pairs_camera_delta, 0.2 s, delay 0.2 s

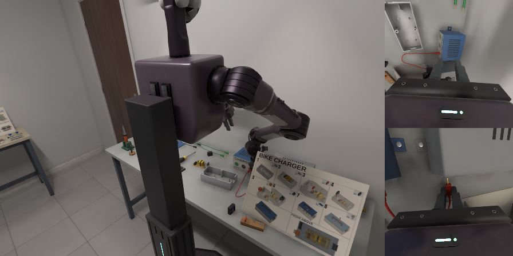R 404 278 1143, 46 84 29, 66 -11 -74, 12. L 209 -9 1180, 38 75 54, 58 -65 50, 28. Base. Camera 1586, -9 -91 -41

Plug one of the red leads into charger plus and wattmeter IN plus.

R: position x=+5 y=-3 z=+5 rotation rx=+0.0 ry=+0.4 rz=+0.2 grip=-12 | L: position x=+0 y=+0 z=+0 | base forward=+0 left=+0 turn_left=+0.0
